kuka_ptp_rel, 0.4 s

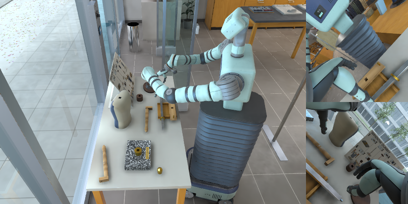R joints 32 42 -32 113 60 -92 63, 485 -173 180, 0 0 -100, 97 26 0, 30, tips 13 18 104, 18 61 105, 3 60 105. L joints 69 10 -52 55 141 -134 -60, 434 -12 179, 0 0 -100, 97 26 -1, 81, tips 13 10 103, 18 -89 104, 3 -90 105. Torso joints 300. Base. Camera 173 1182 1142, 21 -74 -64, -97 -26 -1

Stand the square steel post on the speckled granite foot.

R: PTP_REL {A1 0.95, A2 1.73, A3 -1.02, A4 1.66, A5 -0.49, A6 0.70, A7 1.68}
L: PTP_REL {A1 1.33, A2 2.48, A3 -2.96, A4 3.89, A5 0.54, A6 3.77, A7 -0.47}
SET_torso({t1 -31.9})
